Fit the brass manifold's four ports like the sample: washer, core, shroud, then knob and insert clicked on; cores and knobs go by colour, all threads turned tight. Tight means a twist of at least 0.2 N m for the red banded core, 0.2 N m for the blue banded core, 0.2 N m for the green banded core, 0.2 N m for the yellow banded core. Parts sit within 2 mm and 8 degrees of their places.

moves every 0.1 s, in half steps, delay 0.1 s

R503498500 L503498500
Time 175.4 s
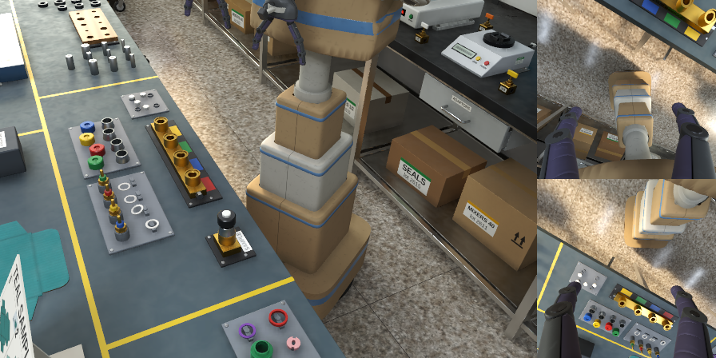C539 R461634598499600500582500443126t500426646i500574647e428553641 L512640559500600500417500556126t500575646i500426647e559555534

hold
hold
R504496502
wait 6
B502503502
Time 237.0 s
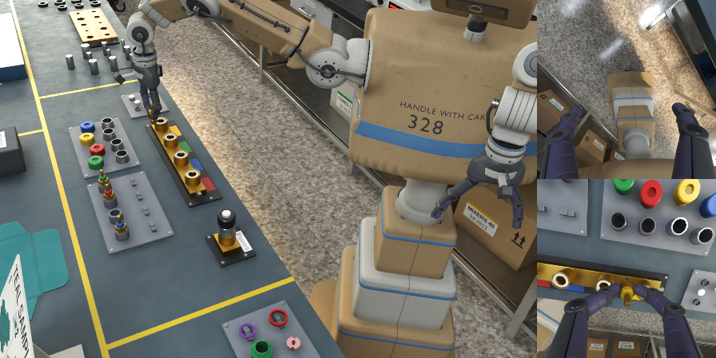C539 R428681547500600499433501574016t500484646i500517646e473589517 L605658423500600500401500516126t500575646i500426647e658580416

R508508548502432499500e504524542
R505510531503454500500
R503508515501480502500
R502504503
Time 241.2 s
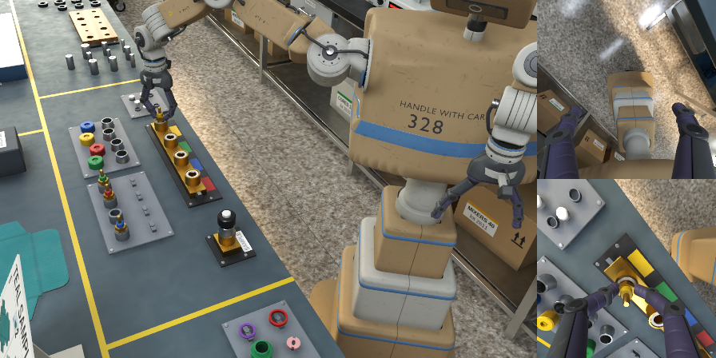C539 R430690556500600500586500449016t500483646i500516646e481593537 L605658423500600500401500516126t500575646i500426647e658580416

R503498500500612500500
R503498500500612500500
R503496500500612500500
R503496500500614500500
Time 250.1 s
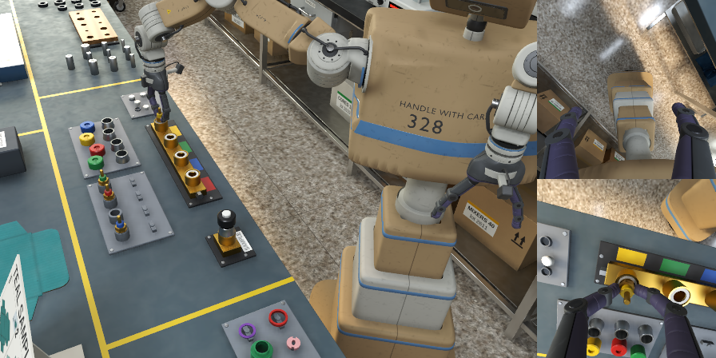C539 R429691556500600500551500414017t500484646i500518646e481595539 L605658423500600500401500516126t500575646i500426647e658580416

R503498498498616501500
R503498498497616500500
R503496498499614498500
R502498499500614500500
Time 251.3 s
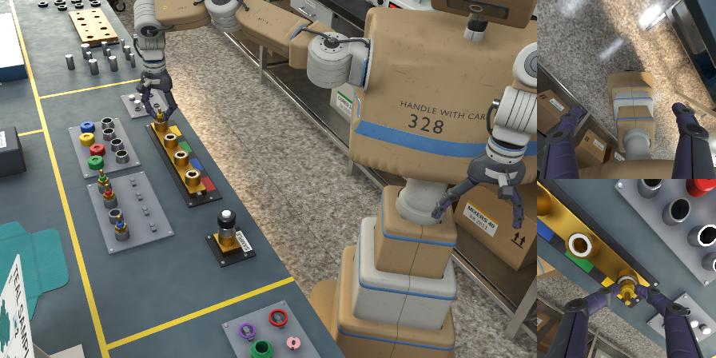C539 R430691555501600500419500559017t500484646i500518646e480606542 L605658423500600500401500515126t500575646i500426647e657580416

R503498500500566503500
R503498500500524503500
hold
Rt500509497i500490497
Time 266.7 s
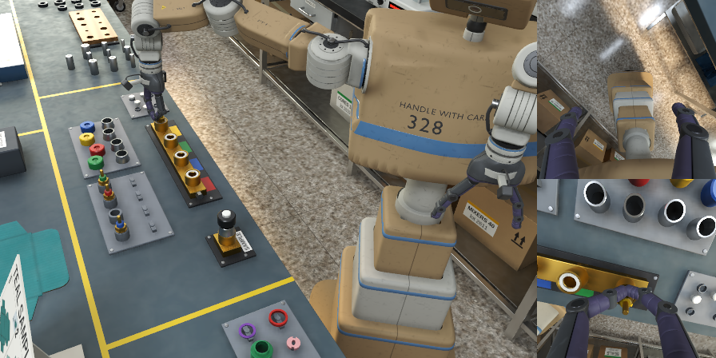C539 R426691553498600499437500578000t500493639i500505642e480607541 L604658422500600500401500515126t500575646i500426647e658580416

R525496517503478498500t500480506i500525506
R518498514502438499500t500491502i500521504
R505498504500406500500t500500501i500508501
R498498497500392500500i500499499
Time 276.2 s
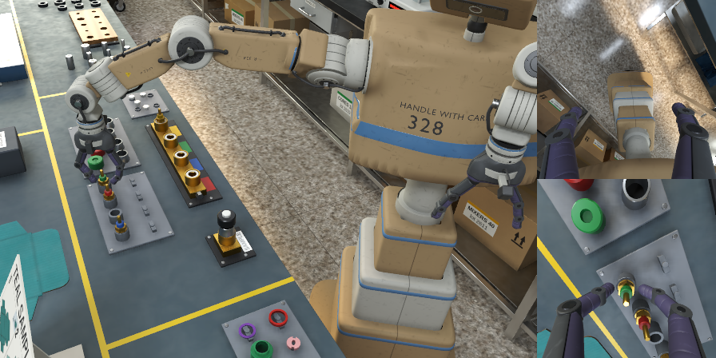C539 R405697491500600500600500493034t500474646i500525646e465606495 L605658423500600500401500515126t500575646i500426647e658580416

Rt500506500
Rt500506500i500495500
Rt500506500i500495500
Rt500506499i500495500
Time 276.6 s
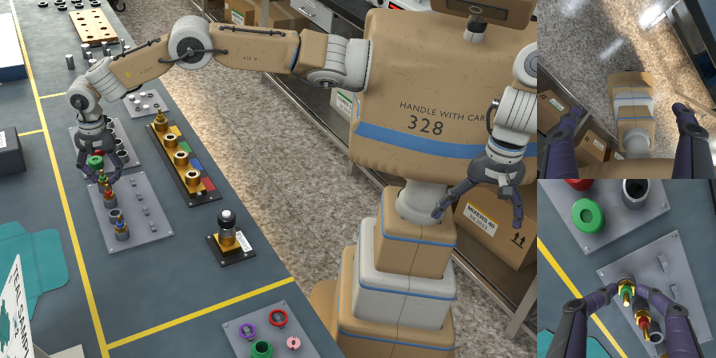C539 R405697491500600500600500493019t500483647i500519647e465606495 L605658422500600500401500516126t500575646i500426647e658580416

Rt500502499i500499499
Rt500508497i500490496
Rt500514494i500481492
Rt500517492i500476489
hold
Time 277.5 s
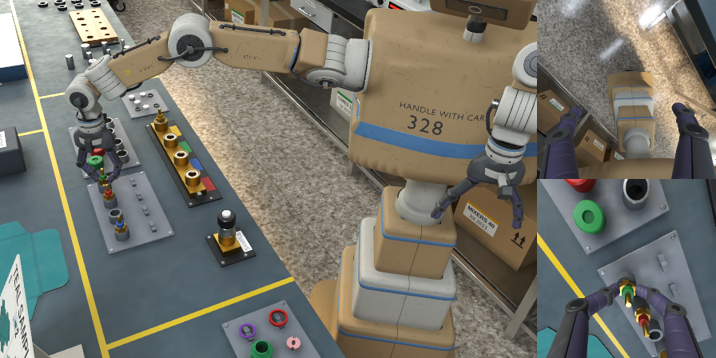C539 R405695491500600500600500493016t500485646i500518646e466605495 L605658422500600500401500516126t500575646i500426647e658580416

R513462515500472500500
R523468528500446500500
R535472544500418500500
R543476555500402500500
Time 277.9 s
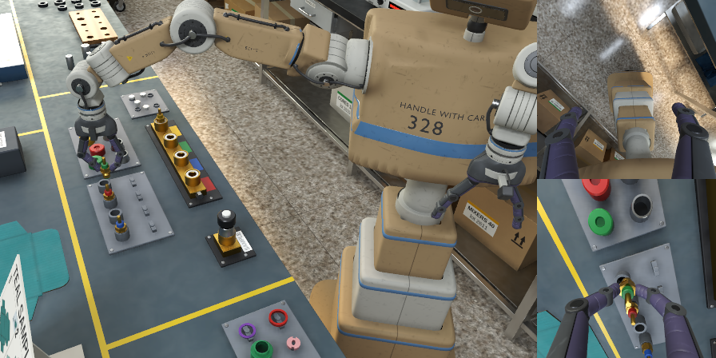C539 R408688495500600500597500523016t500485646i500518646e468593497 L605658422500600500401500515126t500575646i500426647e658580416

R549476563500394500500
R550478565500394500500e514468495
R553480568500390500500
R554482570502390499500
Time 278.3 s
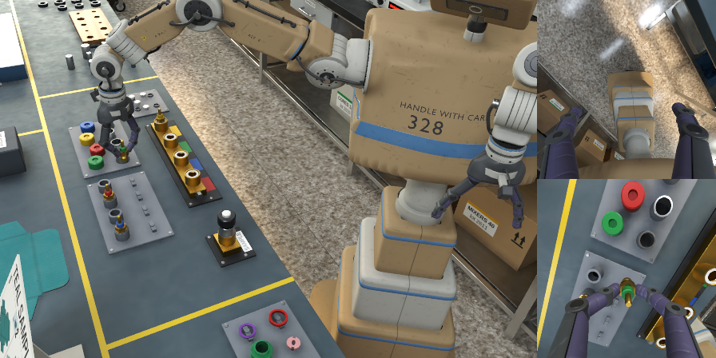C539 R418684508499600500551500586016t500485646i500518646e472584497 L605658423500600500401500516126t500575646i500426647e658580416

R554486570500392497500
R556488568500390497500
R554490567499390498500
R550490565499392498500
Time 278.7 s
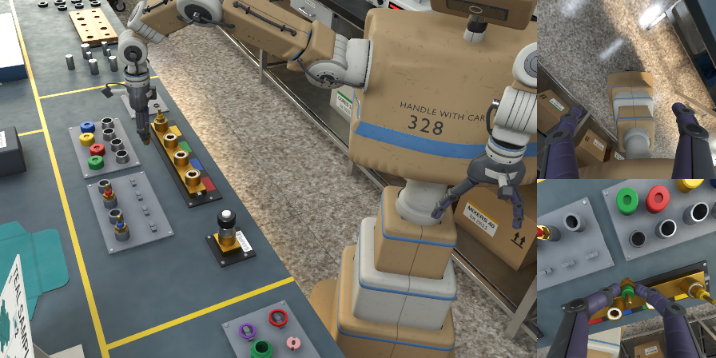C539 R430681523500600500471500596016t500485646i500518646e473583495 L605658423500600500401500516126t500575646i500426647e657580416

R544496557500392500500
R537500547500394500500
R527504533500410500500
R518506521500430497500
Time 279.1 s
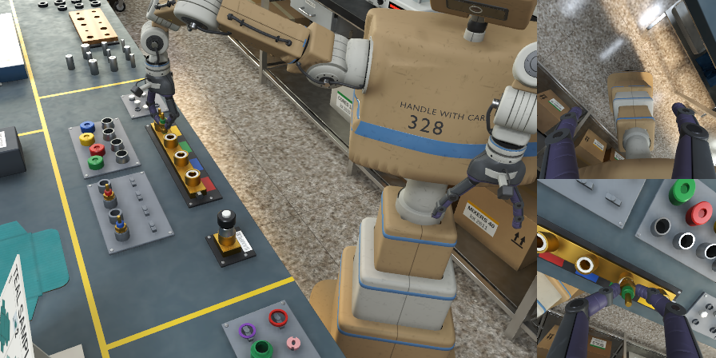C539 R438681534499600500412499547016t500485646i500518646e470588495 L605658423500600500401500516126t500575646i500426647e657580416

R508508511500462497500
R504508505
hold
R503500500
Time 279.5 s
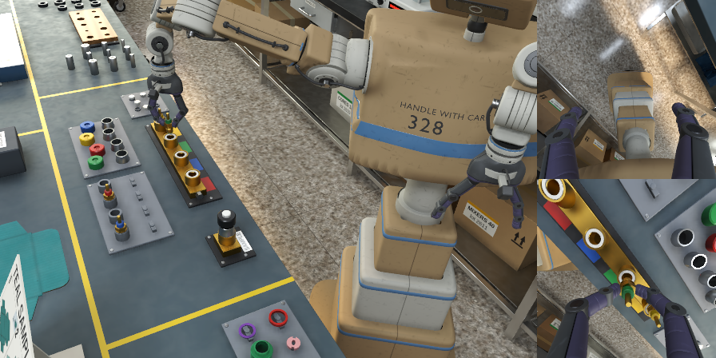C539 R440683536501600500403501524016t500485646i500518646e470590496 L605658423500600500401500516126t500575646i500426647e657580416

hold
hold
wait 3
R500496500
hold
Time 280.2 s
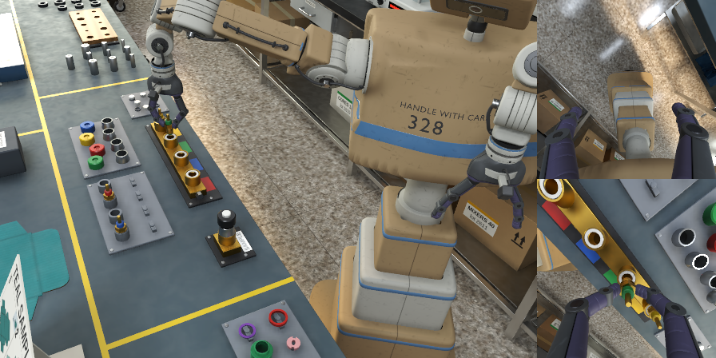C539 R440684536501600500403501525016t500485646i500518646e469590496 L605658423500600500401500516126t500575646i500426647e658580416

hold
hold
R504506502500498503500
R506514501
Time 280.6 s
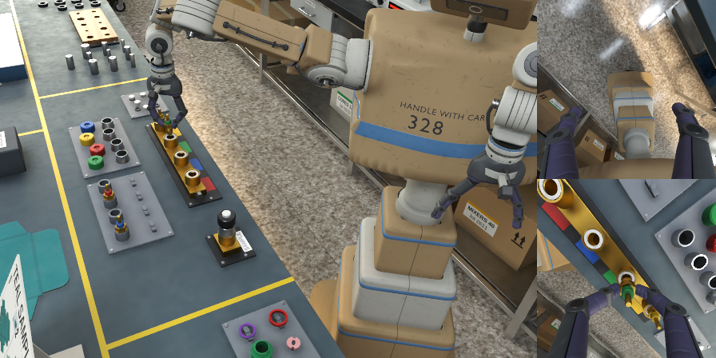C539 R439684536500600500403500524016t500485646i500518646e470590496 L605658423500600500401500516126t500575646i500426647e658580416

R506518501
R504518502
R503516500
R503512500
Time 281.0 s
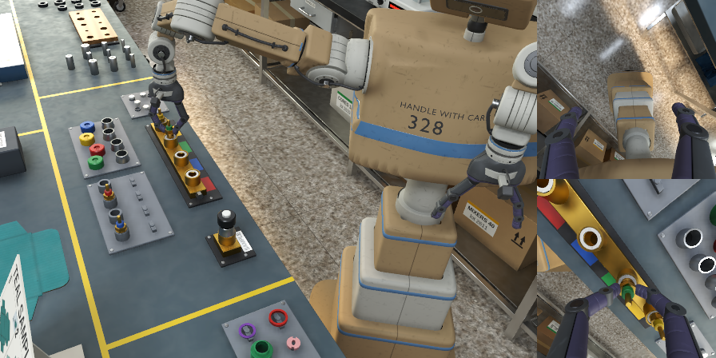C539 R440689536500600500403500524016t500485646i500518646e469592496 L605658423500600500401500516126t500575646i500426647e657580416

R503506500
hold
hold
R503498500500548500500
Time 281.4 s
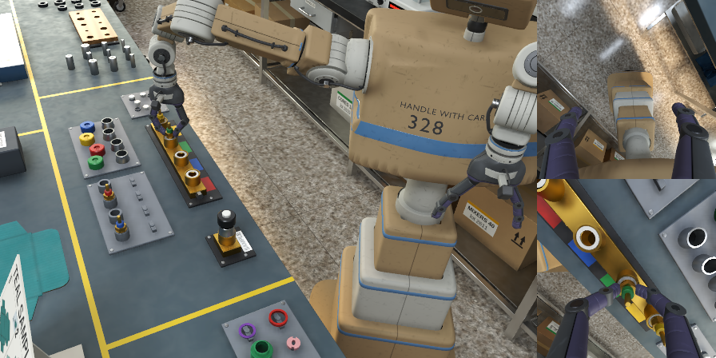C539 R440690536499600500403499524016t500485646i500518646e468593496 L605658423500600500401500516126t500575646i500426647e658580416

R503498500500594500500t500514494i500478490
R503498500498610501500t500513495i500478491
R503498500498610501500i500479491
R503498500499612498500
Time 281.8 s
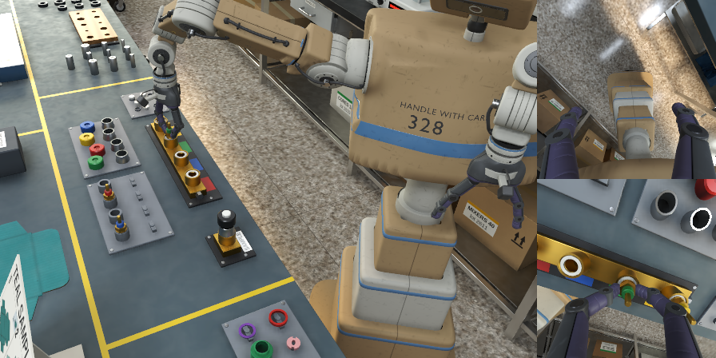C539 R440690536499600500438499578016t500485646i500518646e469590498 L605658422500600500401500515126t500575646i500426647e657580416

R501498502499612498500
R501498502498612501500
R503496500498610501500
R503496500500612500500t500512495i500480492
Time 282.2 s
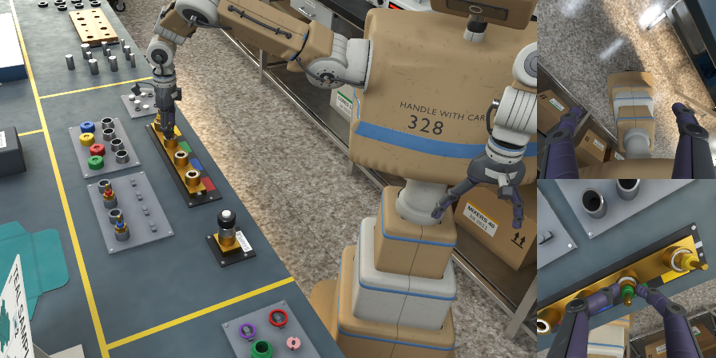C539 R439690536499600500527500596016t500485646i500518646e472585503 L605658423500600500401500516126t500575646i500426647e657580416

R503498500500612500500e506490515
R503498500500610500500
R503496500498612501500
R504498502498610501500
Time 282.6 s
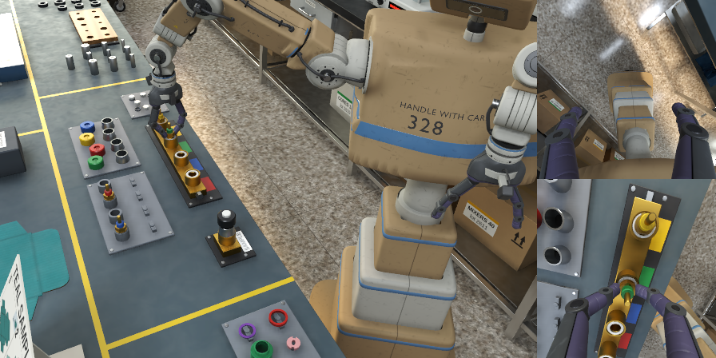C539 R439690536499600500590501543016t500484646i500517646e474582507 L605658423500600500401500516126t500575646i500426647e658580416

R504498502497610500500
R503496500499612498500
R503498500500610500500
R503498500500608500500
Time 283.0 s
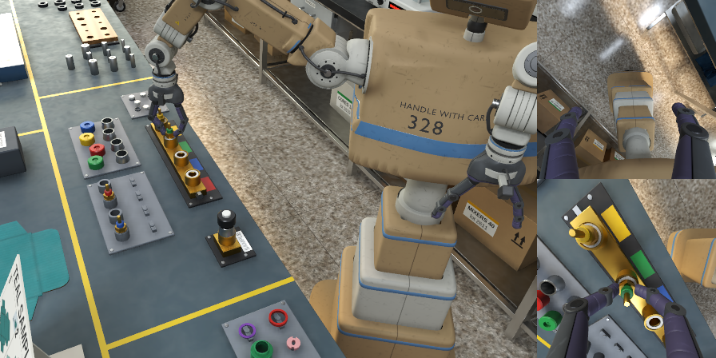C539 R439691536500600500592500461016t500484646i500517646e477579513 L605658423500600500401500515126t500575646i500426647e658580416

R503496500498610501500
R501498502498612501500e508498524
R502498503500612500500
R501496502499608498500
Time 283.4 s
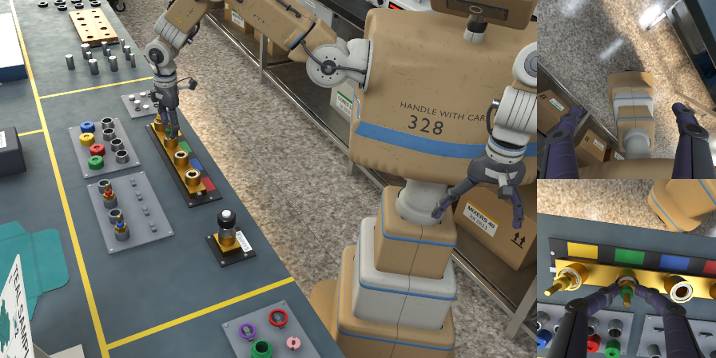C539 R440691536499600500534500406016t500484646i500517646e479578518 L605658423500600500401500515126t500575646i500426647e657580416

R501498502497612500500
R504498502498610501500
R504496502500612500500
R503498500500610500500
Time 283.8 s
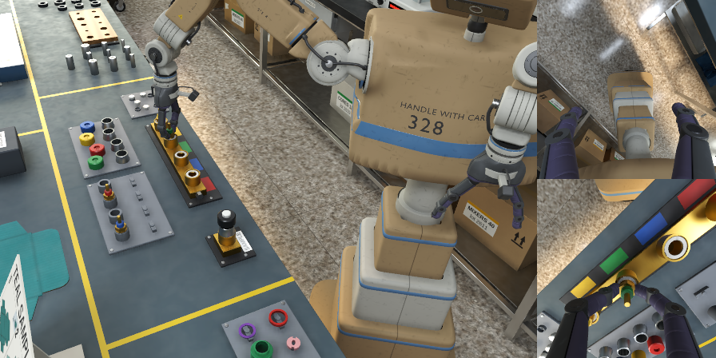C539 R440691536499600500462499408016t500484646i500517646e481578524 L605658423500600500401500515126t500575646i500426647e657580416

R501498502500612500500e504508522
R502498503499612498500
R504498502497612500500
R504498502498610501500
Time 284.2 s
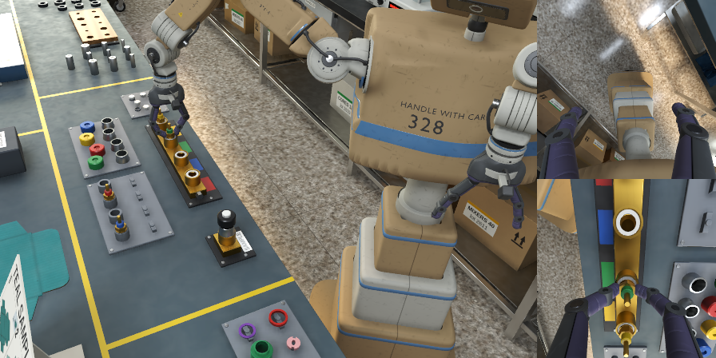C539 R440691536500600500402499478016t500484646i500517646e484580532 L605658422500600500401500515126t500575646i500426647e657580416

R504498502500602500500
R504498502500564500500
hold
hold
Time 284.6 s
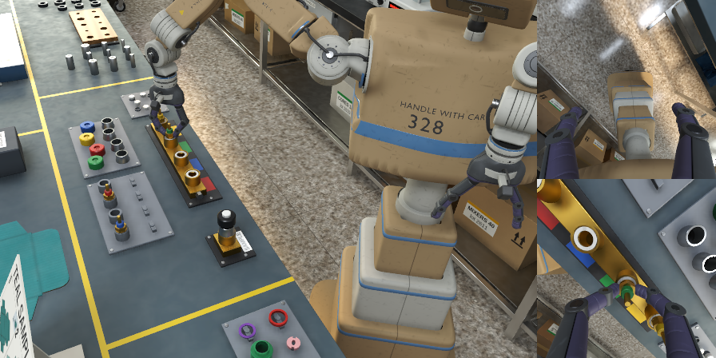C539 R440691535499600500404499527016t500484646i500517646e485582535 L605658423500600500401500516126t500575646i500426647e657580416

hold
Rt500507498i500490497
Rt500499500i500499500
R502498503500494500500t500498500i500502500
R502498503500484500500t500496500i500504500
R501498502500450500500t500494500i500505500
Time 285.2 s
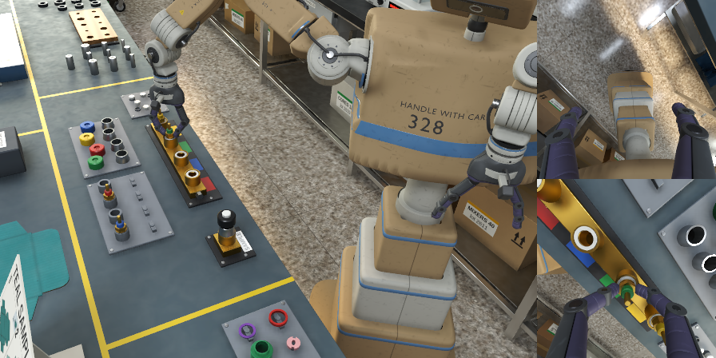C539 R440691536499600500403499524020t500482646i500519646e485582535 L605658423500600500401500516126t500575646i500426647e657580416

R500496500500414500500t500494500i500505500e487490470
R500496500502394499500t500496500i500502500
R503496500502388499500t500499500
R503496500500386500500
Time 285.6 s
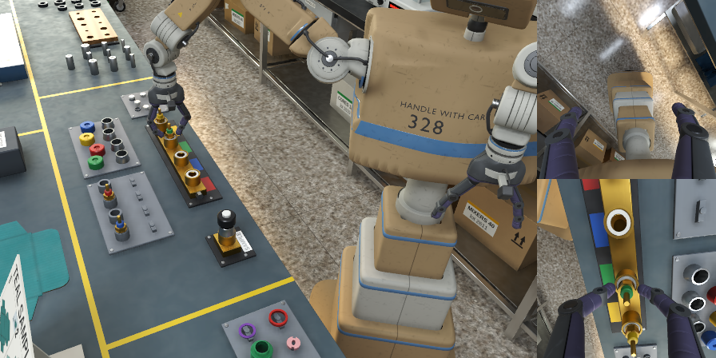C539 R440691536500600500413500451031t500476646i500523646e482579529 L605658422500600500401500516126t500575646i500426647e657580416

R504496502498386501500
R503496500498386501500
R501496502501388502500
R501498502501386502500
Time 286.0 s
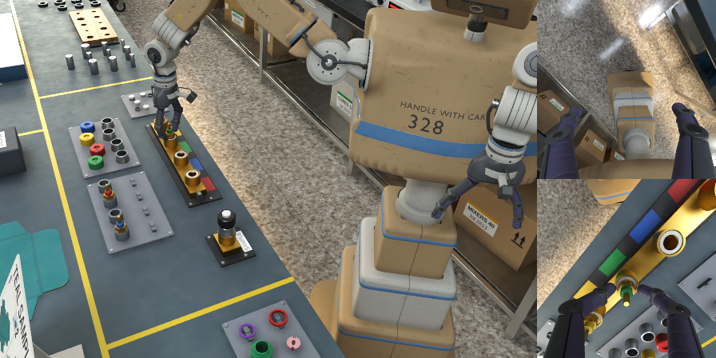C539 R440691536500600500482500402030t500476646i500523646e481578523 L605658423500600500401500516126t500575646i500426647e657580416

R503498500500388500500e485504466
R501496502500386500500
R501496502501388502500
R503496500501386502500
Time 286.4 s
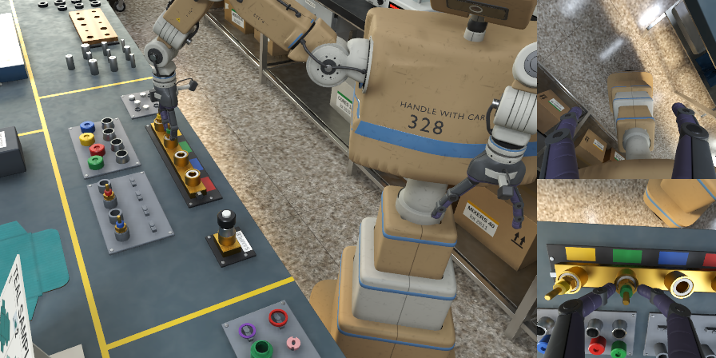C539 R439691536500600500563500423030t500476646i500523646e478578516 L605658423500600500401500516126t500575646i500426647e657580416

R504496502500390500500
R502496503500388500500
R501496502500386500500
R503496500500388500500
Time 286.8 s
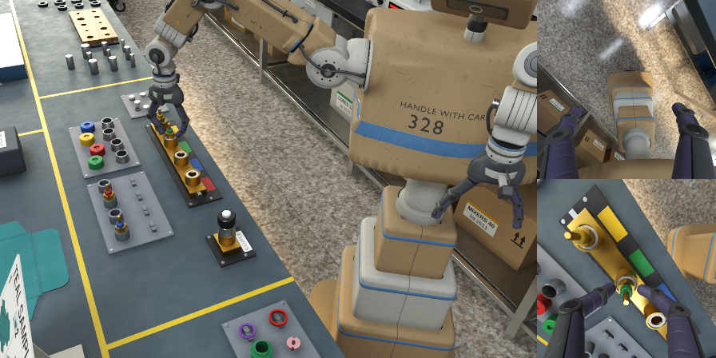C539 R439690536500600500600500496030t500476646i500523646e475580510 L605658423500600500401500516126t500575646i500426647e657580416

R503498500501386502500
R503498500501386502500
R503496500500386500500
R502496503500386500500e486524478
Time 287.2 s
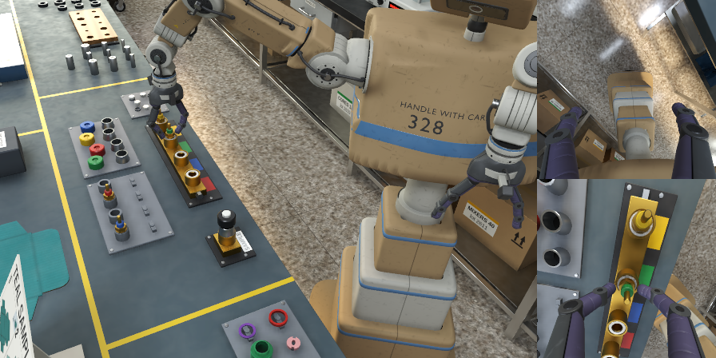C539 R440690535500600500568500573030t500476646i500523646e473583505 L605658422500600500401500516126t500575646i500426647e657580416

R502498503500384500500
R503496500500388500500
R503496500500388500500
R502496503500386500500
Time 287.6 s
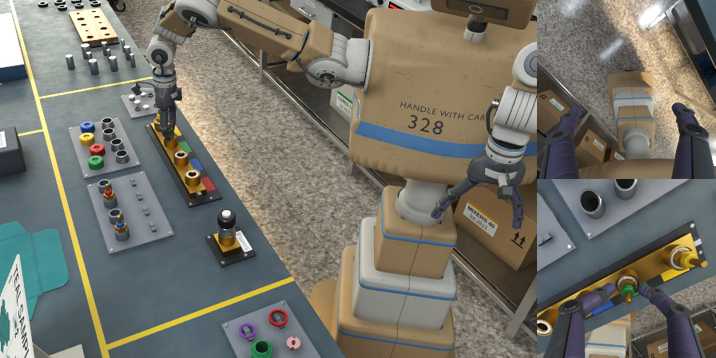C539 R440690536500600500499500600030t500476646i500523646e471586501 L605658423500600500401500516126t500575646i500426647e657580416

R501498502500394500500
R503498500500436500500
R503498500500478500500
hold
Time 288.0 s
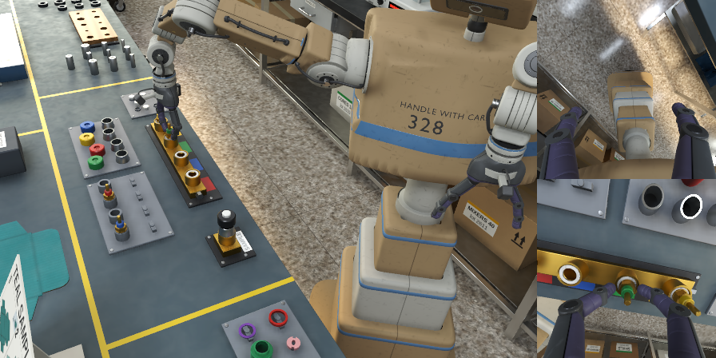C539 R439690536500600501441499580030t500476646i500523646e470590498 L605658422500600500401500516126t500575646i500426647e657580416

hold
Rt500505500i500495500
hold
R504496502498504501500t500506500
R504496502498512501500t500505500i500501500
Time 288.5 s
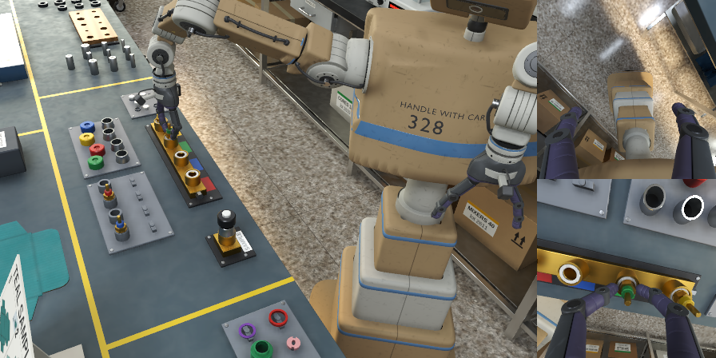C539 R440690536499600500442499581023t500481646i500521647e470590498 L605658423500600500401500516126t500575646i500426647e657580416

R503496500500548500500t500506500i500501500
R501496502499588498500t500504498i500492497
R501496502498606501500t500508496i500484495
R502498503500612500500t500511494i500479492
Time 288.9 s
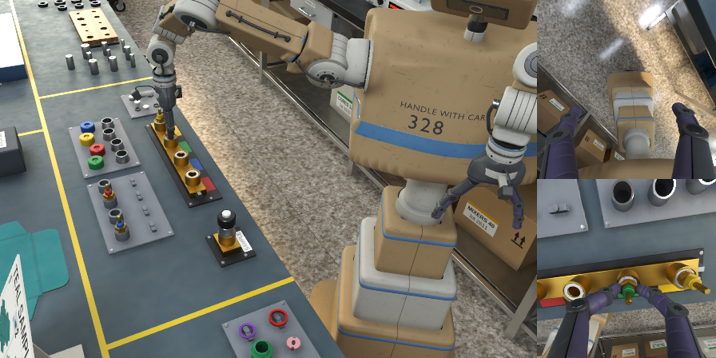C539 R440690535500600500483500599019t500484646i500520646e470588500 L605658422500600500401500516126t500575646i500426647e657580416

R502496503500614500500t500512495i500482493
R504496502500614500500i500482493
R504496502500616500500t500512495
R504496502500612500500
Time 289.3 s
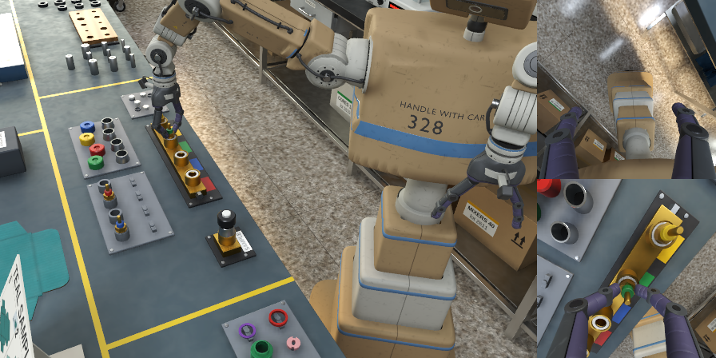C539 R439690536499600500564500577017t500484645i500518646e473584504 L605658422500600500401500515126t500575646i500426647e658580416

R504496502500616500500
R504496502498612501500e507492520
R504496499498614501500
R504496499499614498500
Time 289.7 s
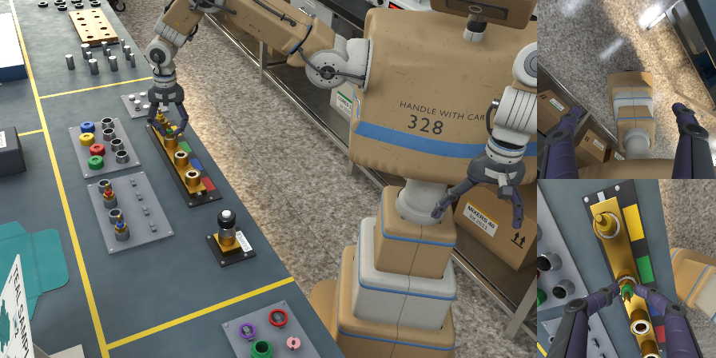C539 R439691536499600500600501502017t500484645i500517646e475581509 L605658423500600500401500516126t500575646i500426647e658580416

R504496499499614498500
R503496500500614500500
R503496500500614500500
R503496500498612501500
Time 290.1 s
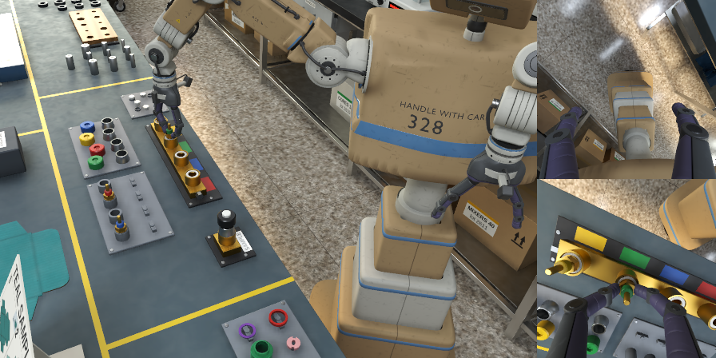C539 R439691536500600500558501418017t500484646i500517646e478578516 L605658423500600500401500516126t500575646i500426647e658580416

R503496500498614501500
R503496500497612500500
R502496499497616500500e507506522
R502496499500614500500
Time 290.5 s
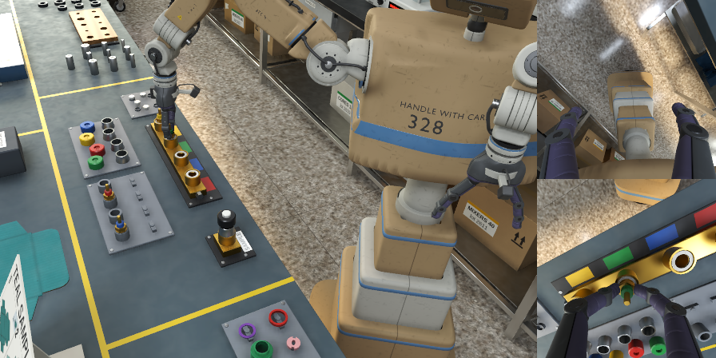C539 R440691536499600500485499401017t500484646i500517646e480578522 L605658423500600500401500515126t500575646i500426647e658580416

R502496499500612500500
R503496500497616500500
R501496502497614500500
R501496502500614500500
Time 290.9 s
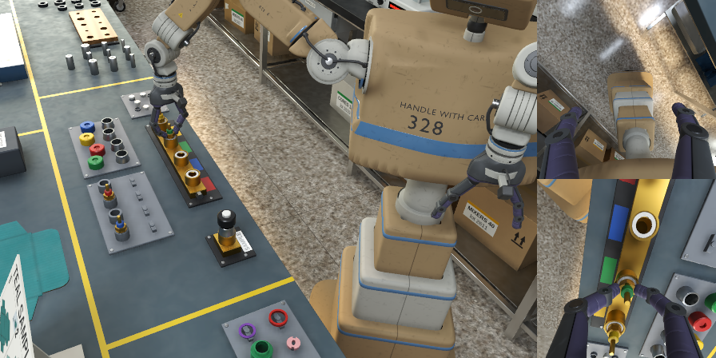C539 R440691536500600499410500456017t500484646i500517646e483579529 L605658423500600500401500515126t500575646i500426647e658580416

R501496502500614500500
R501496502498606501500
R501496502500564500500
R501496502500524500500
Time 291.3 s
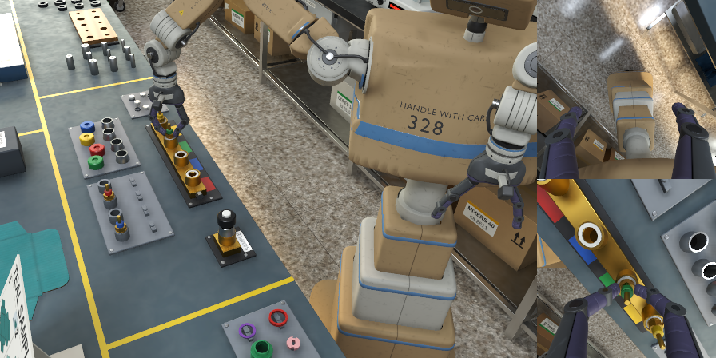C539 R440691536500600500403500523017t500484646i500517646e485582534 L605658423500600500401500515126t500575646i500426647e658580416

hold
hold
R501496502500498500500t500510496i500488495
R501496502500496500500t500503499i500496499
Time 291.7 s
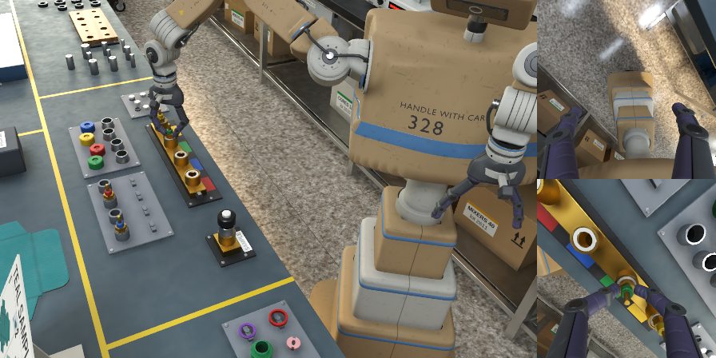C539 R440691536500600500404500528017t500484646i500517646e485582535 L605658423500600500401500515126t500575646i500426647e657580416

R501496502501496502500t500499500i500501500
R501496502501488502500t500497500i500503500
R501496502500450500500t500496500i500504500e491492482
R504498502500414500500
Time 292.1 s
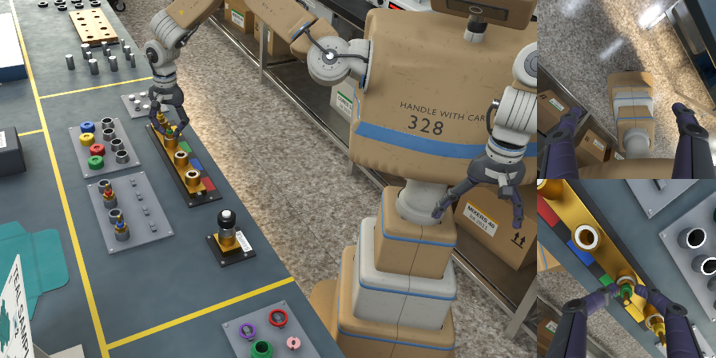C539 R439690535499600500402499517022t500481646i500519646e485582534 L605658423500600500401500516126t500575646i500426647e657580416

R504498502500394500500i500502500
R503496500500388500500t500498500
R503496500500384500500
R503498500500384500500i500501500
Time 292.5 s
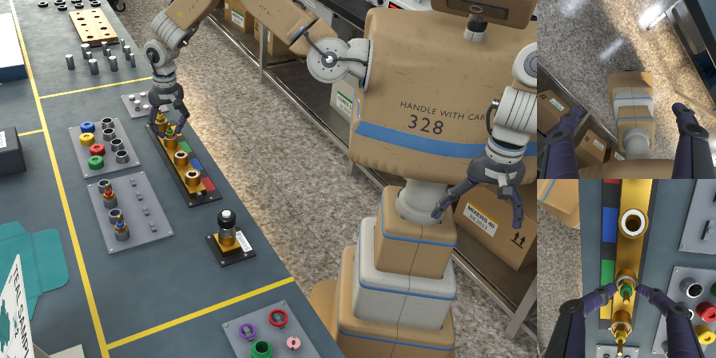C539 R439690536500600500419500441027t500478646i500521646e483579529 L605658423500600500401500516126t500575646i500426647e657580416

R503496500500384500500e487496465
R504496502501386502500
R504496502501386502500
R501496502500386500500t500499500
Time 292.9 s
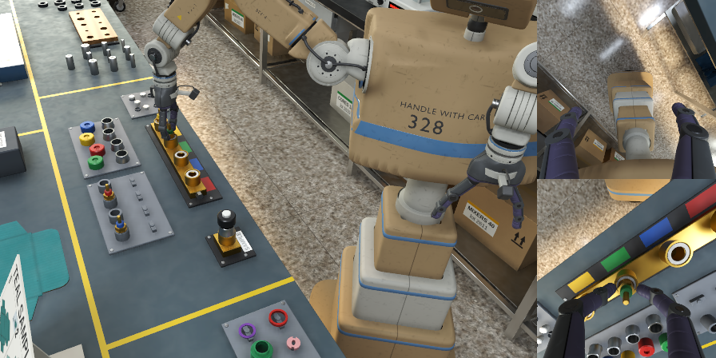C539 R440690536499600500504500400028t500477646i500522646e480578520 L605658422500600500401500516126t500575646i500426647e657580416

R501496502500384500500
R501498502500384500500
R503498500500386500500
R503496500501386502500e485512466
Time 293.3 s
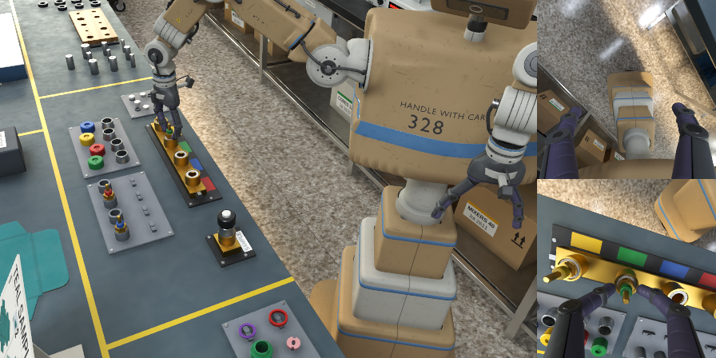C539 R439691535500600500579500439029t500476646i500522646e477579515 L605658423500600500401500516126t500575646i500426647e657580416

R504496502501384502500
R504498502500386500500
R501496502500384500500
R501496502500386500500
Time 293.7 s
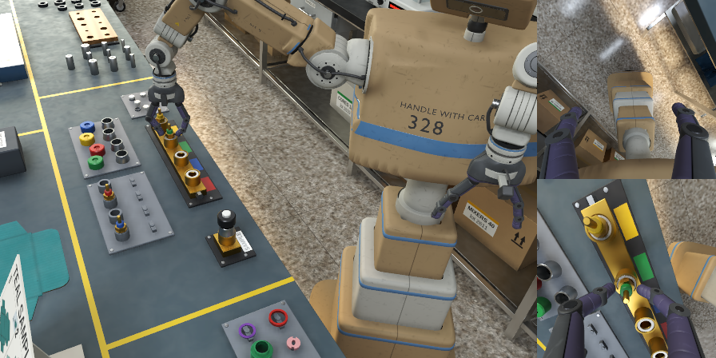C539 R440690536500600500599500512029t500476646i500522646e475580509 L605658422500600500401500515126t500575646i500426647e657580416

R503498500500386500500
R503496500500384500500
R503496500500384500500
R502498503498386501500
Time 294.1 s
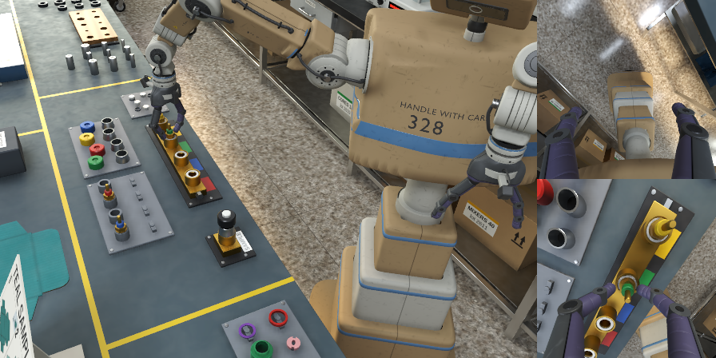C539 R440690535500600500546500589029t500476646i500522646e472584503 L605658422500600500401500516126t500575646i500426647e657580416

R502498503498386501500
R503498500500386500500
R503496500500384500500
R503496500500392500500
